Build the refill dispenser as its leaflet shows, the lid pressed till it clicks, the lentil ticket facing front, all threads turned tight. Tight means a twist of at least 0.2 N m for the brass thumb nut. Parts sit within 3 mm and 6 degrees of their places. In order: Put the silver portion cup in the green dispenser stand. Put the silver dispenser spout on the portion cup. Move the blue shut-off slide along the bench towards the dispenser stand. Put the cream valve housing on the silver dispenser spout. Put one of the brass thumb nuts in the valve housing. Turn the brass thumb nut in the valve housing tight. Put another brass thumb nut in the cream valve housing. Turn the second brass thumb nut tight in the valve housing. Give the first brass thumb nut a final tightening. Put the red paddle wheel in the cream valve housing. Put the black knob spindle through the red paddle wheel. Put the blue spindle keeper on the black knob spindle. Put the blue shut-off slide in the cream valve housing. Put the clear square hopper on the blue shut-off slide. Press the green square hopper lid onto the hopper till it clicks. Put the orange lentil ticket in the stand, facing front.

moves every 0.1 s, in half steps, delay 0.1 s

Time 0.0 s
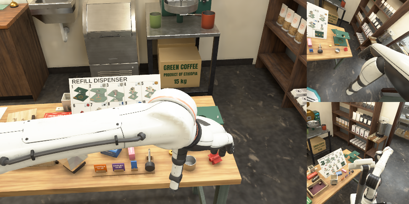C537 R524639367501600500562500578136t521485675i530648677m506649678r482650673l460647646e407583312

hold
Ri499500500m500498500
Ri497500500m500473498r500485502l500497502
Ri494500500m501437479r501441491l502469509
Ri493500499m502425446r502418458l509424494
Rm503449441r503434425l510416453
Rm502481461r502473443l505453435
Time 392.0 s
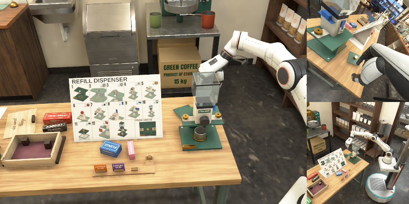C537 R562705537500600499402500478024t521535676i522599678m509562605r486557594l470555584e619625449

B508464558
B507469549
B505474540
B504480532
B503486523
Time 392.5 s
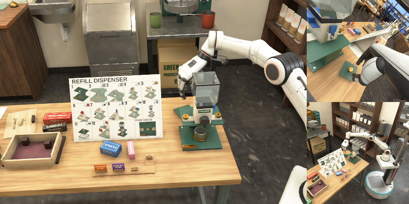C537 R539704533500600500409500459024t521535676i522599678m509562605r486557594l470555584e610625459

B502493511
hold
hold
hold
R502520499
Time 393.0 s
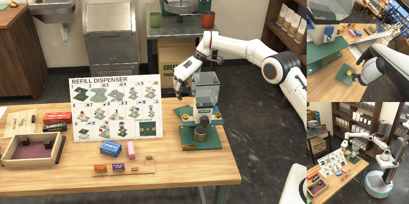C537 R536704532500600500410500457024t521535676i522599678m509562605r486557594l470555584e610625460

R503540501
R502544499
R502528499
R502518499
R502508499
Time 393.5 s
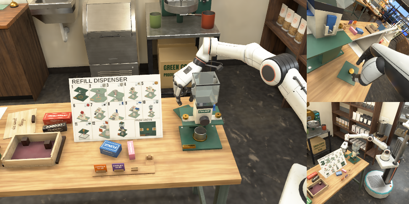C537 R536713533500600499410500457024t521535676i522599678m509562605r486557594l470555584e609628461

hold
hold
hold
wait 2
R502518495502498499500
R501536493
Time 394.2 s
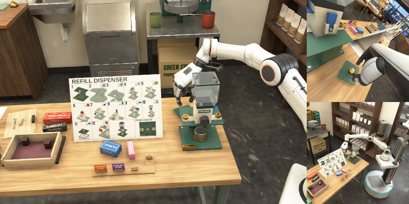C537 R537714533500600500410500457024t521535676i522599678m509562605r486557594l470555584e609628461

R501542493500498500500
R500534496
R501528497
R501520497
hold
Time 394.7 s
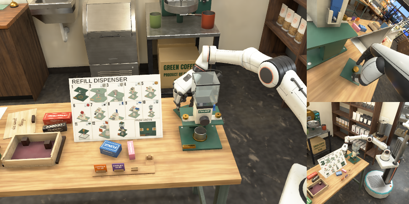C537 R537724532500600500410500456024t521535676i522599678m509562605r486557594l470555584e608631462

R501500497
hold
hold
Rt500504500i499494499
hold
Rt500504500i500495500
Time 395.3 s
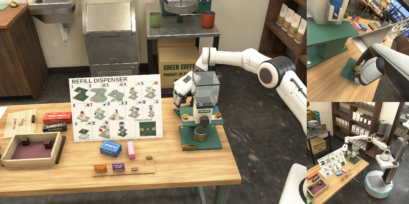C537 R537725532500600500410500456020t521537676i521596678m509562605r486557594l470555584e608631462

Rt500503500i500496500
Rt500503500i500496500
Rt500503500i500495500
Rt500503500i500496500
Rt500503500i501495500
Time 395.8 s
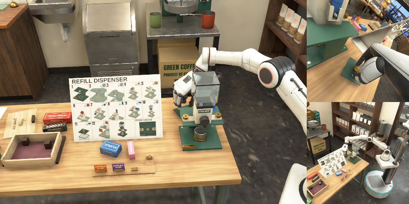C537 R537725532500600500410500456011t521543676i522589678m509562605r486557594l470555584e608631462

Rt500504500i500499500
Rt500506499i501493498m500500499r500500499l501500499
Rt501514496i502485495m500500496r500500496l501501496
Rt502521493i504478492m500499495
Ri503480493m500500495r500500496l501501496
Rt502520494i503479493m500500495r500500496l501501497
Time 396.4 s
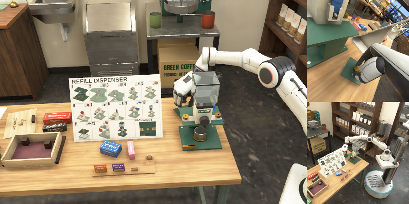C537 R537725532500600500410500456006t522546676i523586677m509561601r486557590l470556581e608631462

Rm500500496r500500496l500501497
Rm500500496r499501496l500501497
Rm500500496r499501496l500501497
R501490497m500500496r500501496l500501497
R501478497m500500496r500501496l500501497
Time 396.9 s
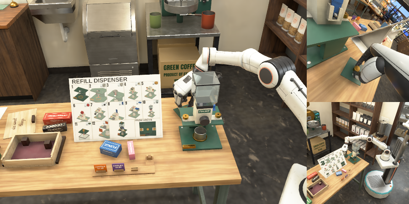C537 R537725532500600500410500456007t522546676i522585677m510562594r486558583l469558575e608631462

R501468497
R502468499m500501497r499502498l500501498
R502478499
R501488497
hold
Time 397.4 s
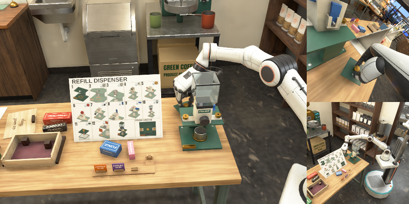C537 R537719532500600500410500456007t522546676i522585677m510563589r485560580l469560572e609629461

hold
hold
B500502497
B498507488
B496516476
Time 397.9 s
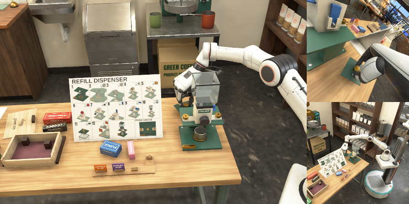C537 R538719533500600500410500457007t522546676i522585677m510563589r485560580l469560572e609629461

B494525463
B492532451
B491539441
R502498499 B491544432
B491548427
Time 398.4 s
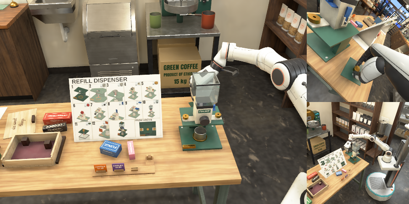C537 R563719535500600500403501476007t522546676i522585677m510563589r485560580l469560572e619629451

B490548426
B490549425
B490548426
B490545430
B491541437
